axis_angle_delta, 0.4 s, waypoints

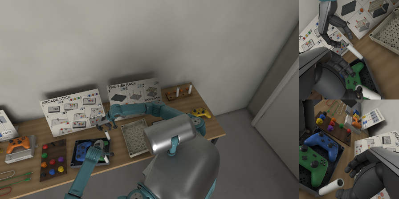R 603 32 166, 1 0 -100, 80 59 1, 40, tips 15 19 124, 21 75 126, 4 74 125. L 488 150 168, 1 -1 -100, -83 56 -1, 43, tips 15 -17 124, 20 -76 125, 4 -74 125. Base. Camera -68 317 1207, 44 -49 -75, -77 -64 -3

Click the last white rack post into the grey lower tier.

right position: -3.6 -14.9 2.3; rotation: -0.02 0.44 -0.90 1.5; gripper: 4.2; thumb: 0.0 -0.1 0.0; index: 0.0 0.1 0.0; middle: 0.0 0.1 0.0
left position: 6.4 -14.9 2.1; rotation: 0.69 0.08 -0.72 1.4; gripper: 4.3; thumb: 0.0 -0.1 0.0; index: 0.1 0.1 0.1; middle: 0.0 -0.1 0.0
base: 0.0 0.0 0.0
